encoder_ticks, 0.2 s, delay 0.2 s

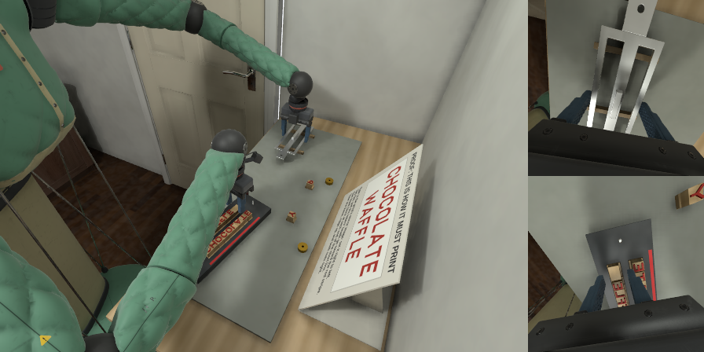R joints 50 27 -77 112 -126 97 25, 589 35 65, 0 0 -100, 81 -58 1, 40. L joints 62 56 -81 93 73 -75 -77, 778 415 54, 0 0 -100, 91 -42 0, 83. Torso joints 869. Base. Camera 697 -542 709, -3 74 -67, 100 5 1
2613,2350,1172,3327,610,3148,2332,40,2748,2690,1121,3101,2879,1192,1168,83,869,0,0,2048

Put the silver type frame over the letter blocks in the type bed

2643,2440,1172,3359,655,3115,2148,40,2764,2688,1113,3165,2874,1168,1219,74,870,0,0,2048
